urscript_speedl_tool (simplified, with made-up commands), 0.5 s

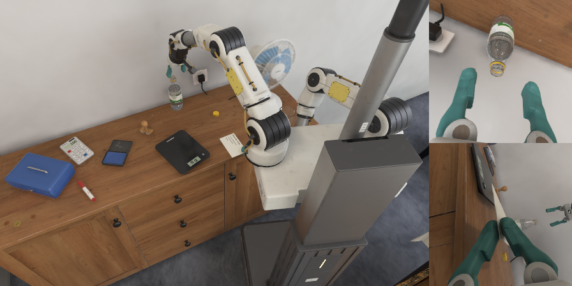R 101 975 797, -98 1 17, -1 -100 0, 0. L -183 791 1094, -20 94 29, -83 -1 -55, 56. Camera 1839, -2 76 65, 100 2 0

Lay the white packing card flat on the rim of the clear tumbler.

right: speedl(in_tool([-0.139, 0.099, -0.154, 0.00, 0.00, 0.00]), a=5)
right: rq_move(255)
left: speedl(in_tool([-0.032, 0.002, 0.065, 0.00, -0.10, -0.03]), a=5)
left: rq_move(58)
